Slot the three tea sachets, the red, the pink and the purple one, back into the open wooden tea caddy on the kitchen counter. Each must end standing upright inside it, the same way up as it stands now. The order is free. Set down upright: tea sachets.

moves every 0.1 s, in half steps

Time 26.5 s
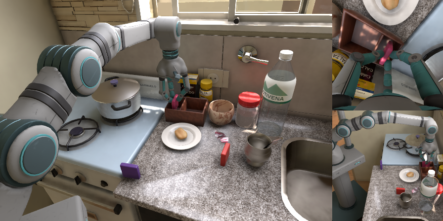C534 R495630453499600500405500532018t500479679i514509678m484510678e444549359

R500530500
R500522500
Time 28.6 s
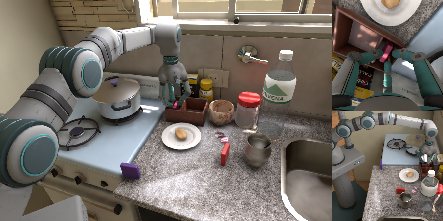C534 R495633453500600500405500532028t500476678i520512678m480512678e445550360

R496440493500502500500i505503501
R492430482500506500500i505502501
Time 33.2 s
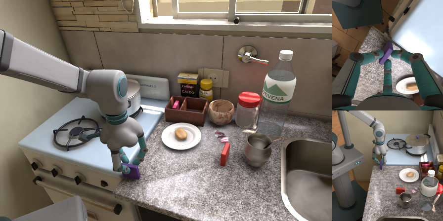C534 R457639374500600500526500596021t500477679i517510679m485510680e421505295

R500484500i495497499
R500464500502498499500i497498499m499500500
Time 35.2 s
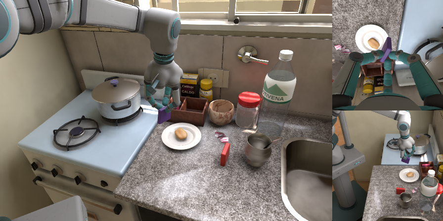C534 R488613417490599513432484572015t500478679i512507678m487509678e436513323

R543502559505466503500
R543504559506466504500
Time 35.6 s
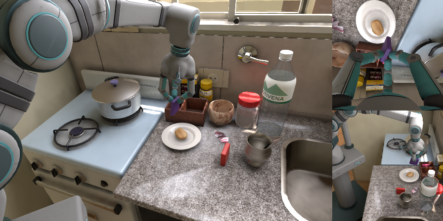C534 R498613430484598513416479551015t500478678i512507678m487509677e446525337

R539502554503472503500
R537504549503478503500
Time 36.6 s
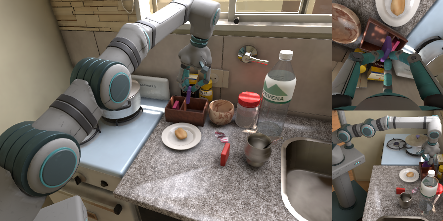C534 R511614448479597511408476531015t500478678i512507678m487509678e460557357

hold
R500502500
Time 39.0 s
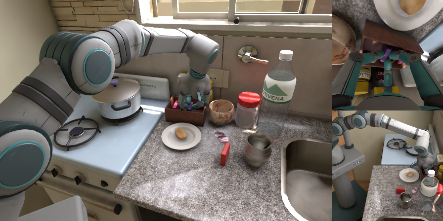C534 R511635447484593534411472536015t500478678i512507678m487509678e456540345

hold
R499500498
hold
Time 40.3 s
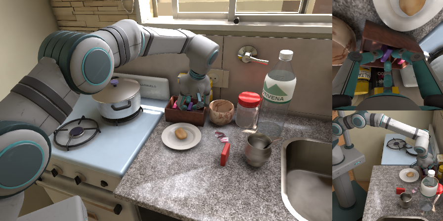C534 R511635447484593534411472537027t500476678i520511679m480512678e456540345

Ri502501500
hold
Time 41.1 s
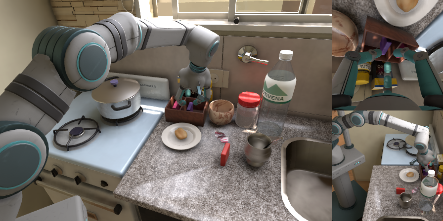C534 R511626446484593534411472537038t500471678i525514679m476514679e455537344

R516432459493500498500m498501500
R525446435488500496500
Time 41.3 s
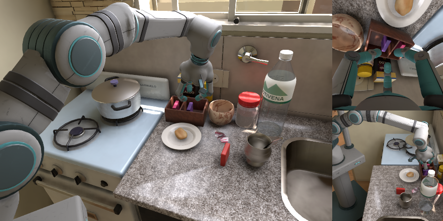C534 R513619440486594531411474538039t500471678i526515679m475515679e454533341

R532468420485500492500
R534486413485500492500
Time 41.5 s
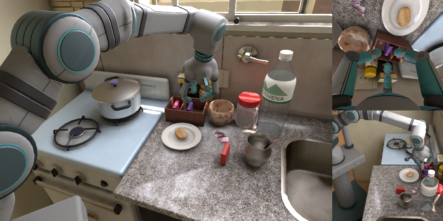C534 R517617431489596526410479539040t500471678i526515679m474515679e454529337

R537498408483502493500
R535498408483502493500
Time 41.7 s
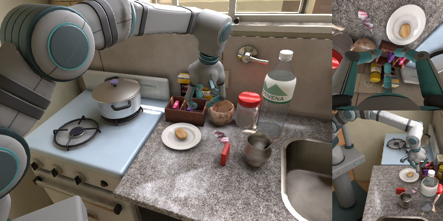C534 R521616421491598520410483541040t500471678i526515679m474515679e454526333

R535500408483502493500
R535500408483502493500
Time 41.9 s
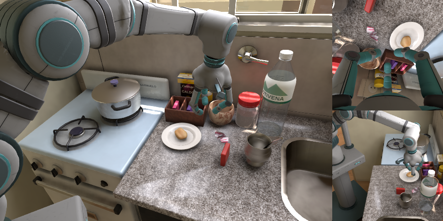C534 R525616410494599515410488542040t500471678i526515679m474515679e453524330

R535504408483502493500
R534508411483502493500
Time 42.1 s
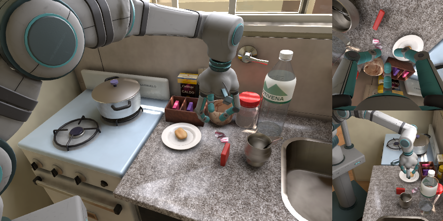C534 R529617400496600509410493544040t500471678i526515679m474515679e453522326

R532516418483504493500
R527524430485504494500
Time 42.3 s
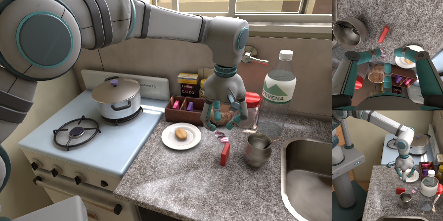C534 R533619391499600504411497545040t500471678i526515679m474515679e453520324

R519536449491502497500
R511540469
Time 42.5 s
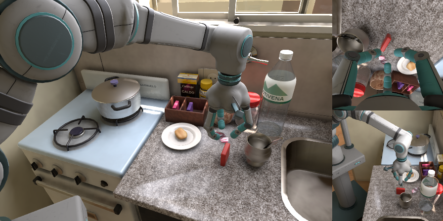C534 R534623386499600501411499546040t500471678i526515679m474515679e454520323

R506532485497500499500
R503522495
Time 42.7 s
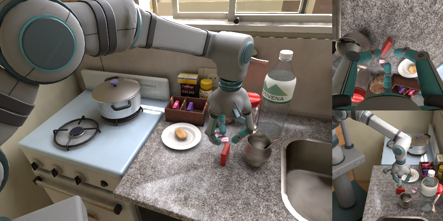C534 R535626385500600500411500546040t500471678i526515679m474515679e455521323

R500512500
hold
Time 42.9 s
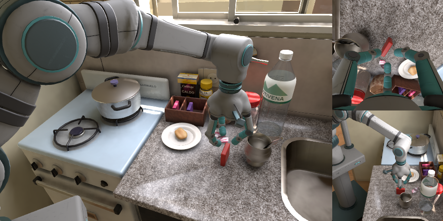C534 R535627385500600500411500546040t500471678i526515679m474515679e455522323

hold
R498516501m501500500
R498534501t500502499i496498498m504498498
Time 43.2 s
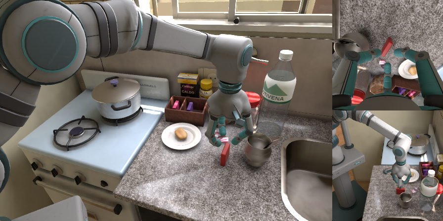C534 R535629385500600500411500546040t500471678i526515679m474515679e455522323

R498542501t500499500i500500501m501500500
R499540503t500502500i497498499m503498499
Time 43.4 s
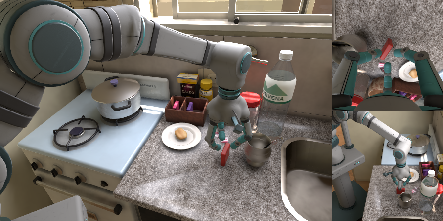C534 R535633385500600500411500546036t500471678i524514678m476514678e456523324

R498532501t500503501i498499501m502499501
R500520500i496498501m503498501
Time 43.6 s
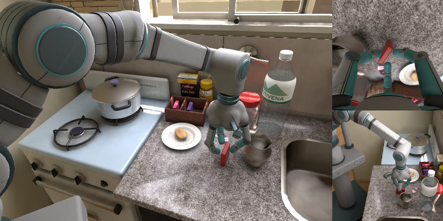C534 R534638385500600500411500546034t500473678i523514678m477513678e457524325

R500508500t500504501i497498501m503498501
Rt500505500i496497500m504497500
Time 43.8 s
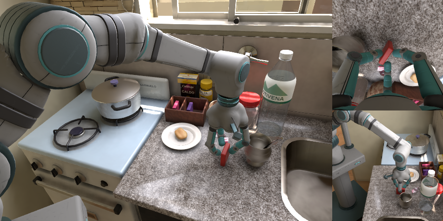C534 R534639385500600500411500546030t500475679i522513679m479512679e457525326

Rt500505500i495497500m505497500
Rt500506500i495497500m505497500
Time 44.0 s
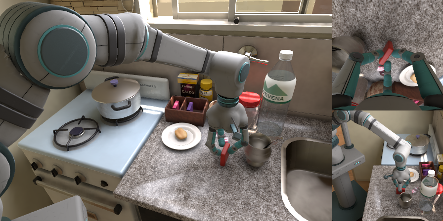C534 R534639385500600500411500546025t500477679i519511679m481511679e457525325

Rt500500499i495497500m501500500
Rt500500499i494496499
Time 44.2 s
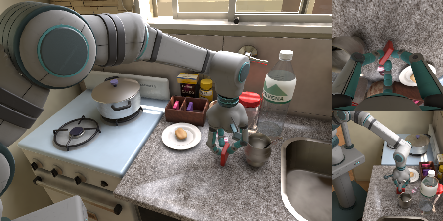C534 R534639385500600500411500546022t500478680i517511680m483511680e457525325

R500498500t500503499i498498499m502498499
R500484500t500507498i496497497m506496497
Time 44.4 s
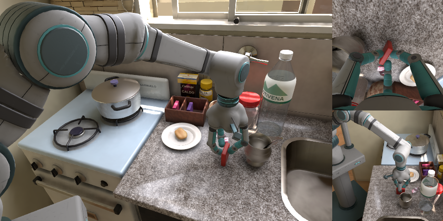C534 R534639385500600500411500546021t500477679i515509680m483511679e457525325

R500466500i498498498
R501444502i497497498m504496498
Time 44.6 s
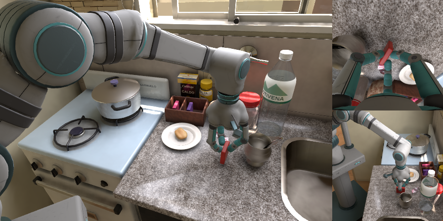C534 R534635385500600500411500546018t500479679i515510679m485510678e456524325

R499428504500498500500m502497499
R495414516500496500500m501497499
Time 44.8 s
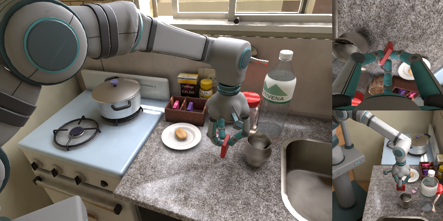C534 R534627386500600500411500545017t500479679i514509679m486510678e454521323

R490414533498494501500
R483432556498494501500
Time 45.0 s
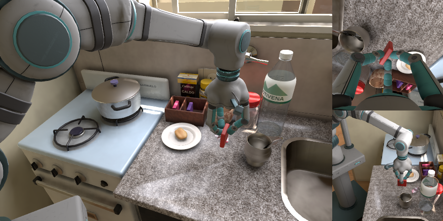C534 R533617389500600500410500543017t500480679i514509679m485510678e453520323

R477454575500494500500
R472480587500494500500i499496498m501497499
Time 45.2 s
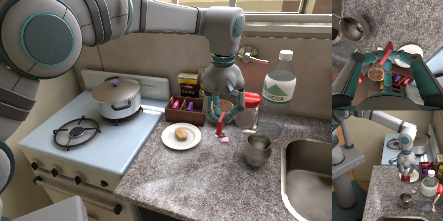C534 R531612397500600500409500541017t500480679i514509679m485510678e453521327

R472496594500492500500
R473506596501492502500
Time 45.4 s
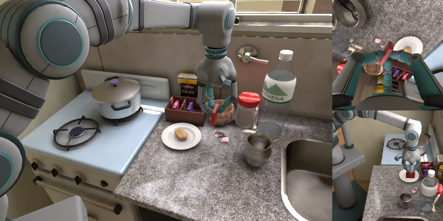C534 R528612407500600499408501539017t500479679i515509679m485509678e453525332

R473506596501494502500
R470508594500494500500
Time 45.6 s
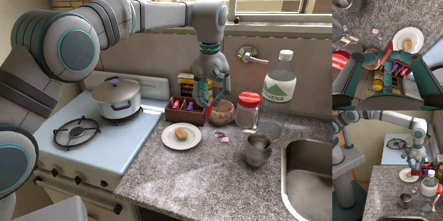C534 R525612418500600499407500537017t500479679i515509678m485509678e454531339

R472506592502494499500
R474504587502494499500
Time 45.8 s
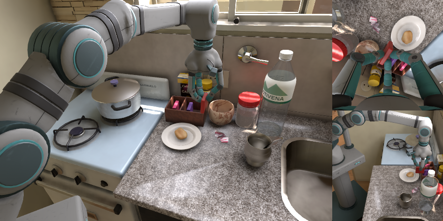C534 R521613428500600499406500534017t500479679i515509678m485509678e454537346

R478504579
R482506565503498501500
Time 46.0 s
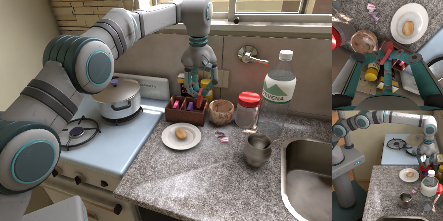C534 R519613437500600499406501533017t500479679i515509678m485509678e454545352

R485504551
R489502537
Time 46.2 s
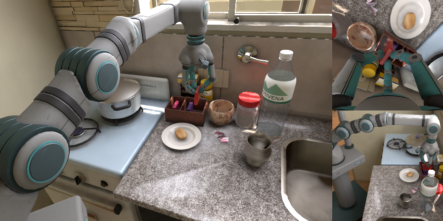C534 R517614443500600500405500532017t500479679i515509678m485509678e455552357

R493502523
hold
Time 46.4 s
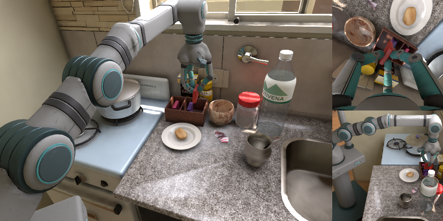C534 R516614446500600500405500532017t500479679i515509678m485509678e455557359

hold
R500498500
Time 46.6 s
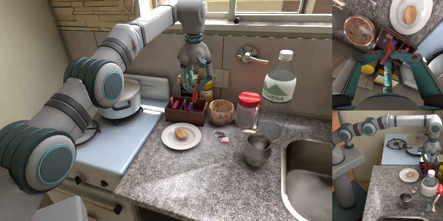C534 R516614446500600500405500532017t500479679i515509678m485509678e455557359

hold
R500502500
R504516499499500498500
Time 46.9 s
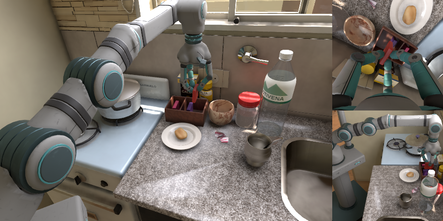C534 R516614446500600500405500532017t500479679i515509678m485509678e455557359

R508532497
R508544497499498496500
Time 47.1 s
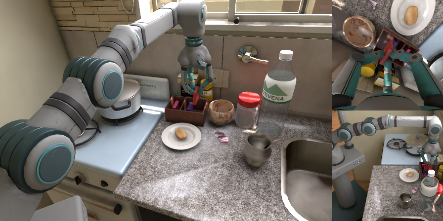C534 R517618446501600500405501532017t500479679i515509678m485509678e455557359

R505550496498500494500
R502550499498500494500
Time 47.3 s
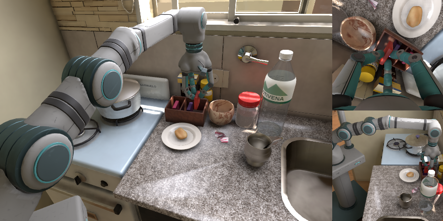C534 R518623446502600499405503532017t500479679i515509678m485509678e454556359

R500546500
R500538500499500498500
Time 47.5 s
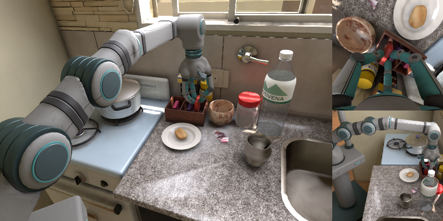C534 R518629445504600498405504532017t500479679i515509678m485509678e454556359

R500528500501500497500
R500522500
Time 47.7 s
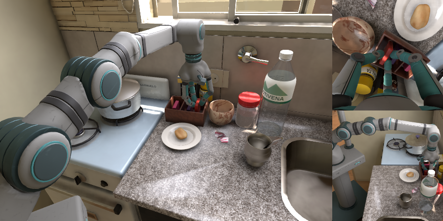C534 R518632445504600498405505532017t500479679i515509678m485509678e454556358

R500514500
R500508500
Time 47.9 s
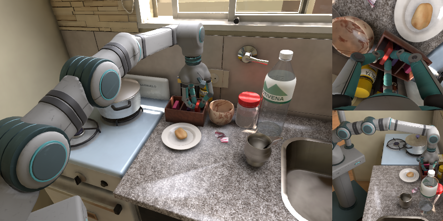C534 R518634445505600499405505532017t500479679i515509678m485509678e454556358

hold
hold
